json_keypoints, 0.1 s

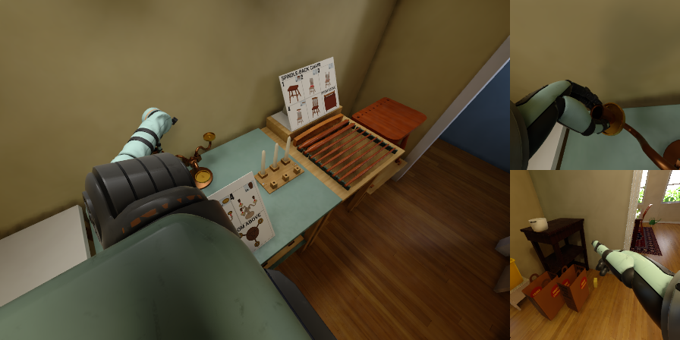R 277 -707 337, 74 6 -67, 8 -100 0, 0, tips 54 81 67, 19 68 88, 4 70 94. L 46 790 202, 1 -1 -100, 62 -79 1, 24, tips 13 -21 105, 20 -58 105, 5 -58 106. Base. Head 54 50. Camera 37 63 786, 37 52 -77, 81 -59 0
{"right": {"points": [187.5, -714.4, 417.3, 275.9, -696.9, 337.4, 277.6, -716.9, 337.4], "thumb": [54.4, 80.5, 67.3], "index": [19.0, 67.9, 88.1], "middle": [4.2, 70.4, 93.7]}, "left": {"points": [44.4, 790.5, 321.5, 59.2, 772.4, 201.7, 31.9, 807.2, 201.3], "thumb": [13.4, -21.4, 104.7], "index": [20.1, -58.3, 105.0], "middle": [5.4, -58.2, 105.5]}, "base": [0.0, 0.0, 0.000], "head": [0.943, 0.873]}

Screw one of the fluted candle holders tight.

{"right": {"points": [187.3, -714.5, 417.2, 275.8, -697.0, 337.4, 277.4, -716.9, 337.4], "thumb": [54.0, 80.8, 67.1], "index": [19.1, 68.0, 88.1], "middle": [4.3, 70.1, 93.8]}, "left": {"points": [43.6, 791.1, 322.3, 48.0, 775.0, 202.6, 42.2, 803.4, 202.1], "thumb": [12.9, -30.4, 102.6], "index": [20.0, -54.3, 104.0], "middle": [5.4, -53.5, 103.6]}, "head": [0.942, 0.873]}
